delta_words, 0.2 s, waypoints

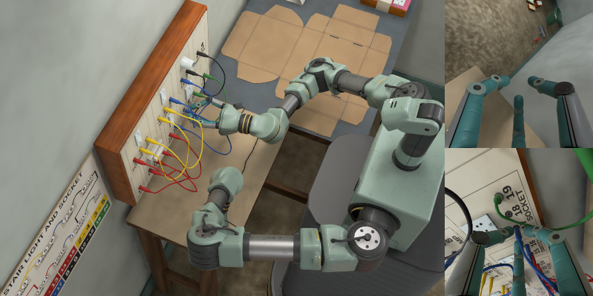R -90 1461 946, -95 9 29, -18 58 -79, 20, tips 0 -18 147, 16 9 146, -16 9 146. L -60 1610 553, -29 69 -66, -28 -72 -63, 36, tips 0 26 147, 23 -13 147, -22 -13 147. Base. Camera 1660, 0 87 49, 100 0 0

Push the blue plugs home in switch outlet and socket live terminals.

R right 0 close 7t500505500i496498500m504498500 L right 0 open 1t500500500i500500500 B500500500
